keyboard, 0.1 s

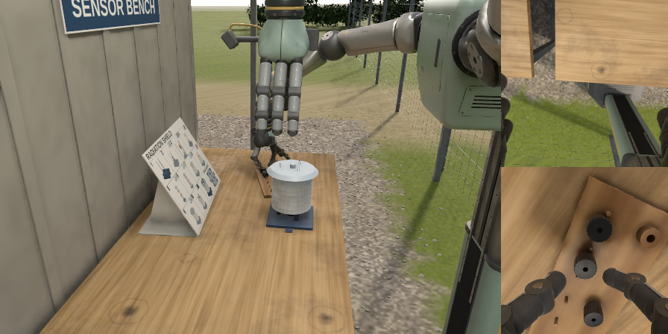R 57 593 1488, 2 100 2, 82 -3 57, 32, tips 0 -26 145, 23 102 129, 0 24 146, -23 102 129. L 51 164 644, 0 100 0, 16 0 99, 126, tips 0 76 145, 23 -74 147, 0 -74 147, -23 -74 147. Base. Camera 660, 0 38 93, 100 0 0

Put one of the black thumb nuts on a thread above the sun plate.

R> d1 f5 w1
